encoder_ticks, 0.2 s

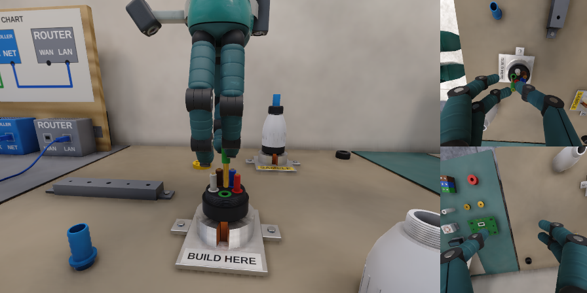R joints 105 87 -61 107 108 -103 -35, 449 -309 1060, 0 -1 -100, 13 99 -1, 83, tips 0 -51 145, 12 49 147, -12 50 147. L joints 109 45 -68 113 -81 94 94, 392 28 970, -1 0 -100, 100 2 -1, 14, tips 0 10 145, 12 -31 146, -12 -10 145. Torso joints 430. Base. Head 6 14. Camera 196 9 1015, 96 9 -25, 10 -100 0
3239,3035,1357,3261,3276,873,1652,83,0,-51,145,12,49,147,-12,50,147,3293,2563,1276,3336,1126,3120,3112,14,0,10,145,12,-31,146,-12,-10,145,430,0,0,2048,2111,2211

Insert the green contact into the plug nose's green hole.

3239,3035,1357,3260,3275,873,1652,83,0,-51,145,12,50,147,-12,50,147,3289,2564,1274,3335,1122,3118,3108,10,0,8,143,12,-31,146,-12,-6,143,430,0,0,2048,2112,2211
